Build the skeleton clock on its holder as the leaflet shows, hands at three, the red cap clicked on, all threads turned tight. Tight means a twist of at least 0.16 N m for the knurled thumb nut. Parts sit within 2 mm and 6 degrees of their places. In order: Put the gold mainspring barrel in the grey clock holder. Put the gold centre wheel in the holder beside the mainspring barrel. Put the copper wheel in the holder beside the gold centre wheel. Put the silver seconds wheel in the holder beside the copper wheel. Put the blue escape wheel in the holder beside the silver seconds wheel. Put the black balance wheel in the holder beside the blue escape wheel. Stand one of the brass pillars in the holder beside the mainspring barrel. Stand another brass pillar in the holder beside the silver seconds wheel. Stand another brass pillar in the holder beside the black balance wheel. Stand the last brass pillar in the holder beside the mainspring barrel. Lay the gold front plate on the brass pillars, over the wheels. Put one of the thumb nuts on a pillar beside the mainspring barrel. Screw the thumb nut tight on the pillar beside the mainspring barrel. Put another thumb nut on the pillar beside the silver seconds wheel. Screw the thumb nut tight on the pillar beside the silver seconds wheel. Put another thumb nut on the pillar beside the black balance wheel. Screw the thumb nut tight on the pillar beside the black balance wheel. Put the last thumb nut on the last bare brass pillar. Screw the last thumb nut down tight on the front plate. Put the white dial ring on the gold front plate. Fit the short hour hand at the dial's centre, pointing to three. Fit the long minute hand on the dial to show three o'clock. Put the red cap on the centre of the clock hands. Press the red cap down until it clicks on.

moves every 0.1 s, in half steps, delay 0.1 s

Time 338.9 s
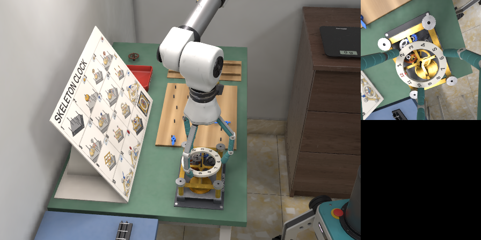C541 R507717463500600499548500413095t500447699i546527699m453527700e542622543

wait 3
R503498499
hold
hold
R502502501502502501500
R502508501
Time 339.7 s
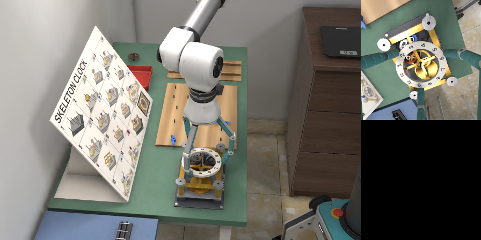C541 R507717463500600499548500413095t500447699i546527699m453527700e542622543

R502510501503502499500
R501512498
R501510498
R503510499
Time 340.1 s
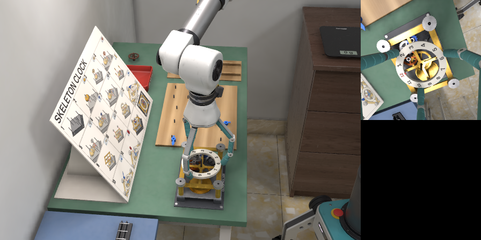C541 R507719464500600501548500412095t500447699i546527699m453527700e542623543

R503506499
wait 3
Rt500504500i495497500m506497500
Rt500501500i500500501m500500501
Rt500499500i501500500m499500500
